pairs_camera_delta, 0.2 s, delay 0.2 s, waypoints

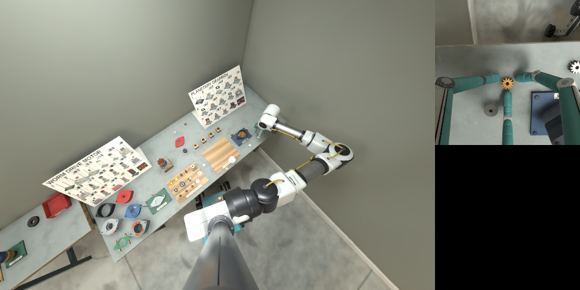R 310 -81 1101, 1 36 93, -99 11 -4, 28, tips 0 -21 200, 18 10 199, -18 10 199. Base. Camera 1013, -1 -36 -93

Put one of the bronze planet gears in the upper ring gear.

position x=+1 y=-1 z=+1 rotation rx=+0.1 ry=+0.2 rz=+0.5 grip=-12 thumb thumb_x=+0 thumb_y=+8 thumb_z=+0 index index_x=-6 index_y=-3 index_z=+0 middle middle_x=+6 middle_y=-3 middle_z=+0 | base forward=+0 left=+0 turn_left=+0.0
